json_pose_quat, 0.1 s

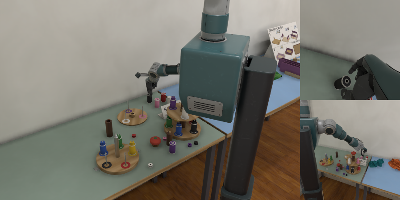R 529 -593 66, -1 0 -100, 61 -79 0, 26, tips 15 18 124, 15 76 126, 7 43 74, -10 40 66, -21 39 60. Base. Camera -110 793 885, 36 -79 -50, -91 -41 -1
{"arm": {"position": [0.529, -0.593, 0.066], "rotation": [0.002, -0.947, -0.322, 0.003], "gripper": 0.026, "thumb": [0.015, 0.018, 0.124], "index": [0.015, 0.076, 0.126], "middle": [0.007, 0.043, 0.074], "ring": [-0.010, 0.040, 0.066], "little": [-0.021, 0.039, 0.060]}, "base": [0.000, 0.000, 0.000]}

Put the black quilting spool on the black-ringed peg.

{"arm": {"position": [0.528, -0.593, 0.049], "rotation": [0.000, -0.947, -0.322, 0.003]}}
